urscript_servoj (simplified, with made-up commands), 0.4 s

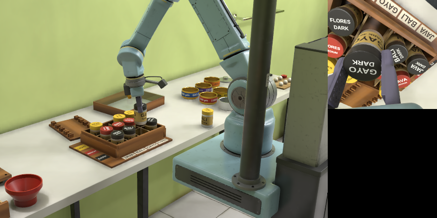R joints 1 31 18 123 -33 43 -21, 445 79 902, -10 -10 -99, -70 71 0, 43. Torso joints 518. Base. Camera -591 1124 1453, 62 -70 -35, -74 -67 1
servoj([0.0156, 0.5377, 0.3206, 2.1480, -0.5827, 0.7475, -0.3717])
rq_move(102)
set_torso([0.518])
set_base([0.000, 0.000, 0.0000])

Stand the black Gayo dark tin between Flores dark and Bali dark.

servoj([0.0047, 0.5677, 0.3092, 2.1532, -0.5952, 0.7062, -0.3350])
rq_move(133)
set_base([0.000, 0.000, -0.0001])
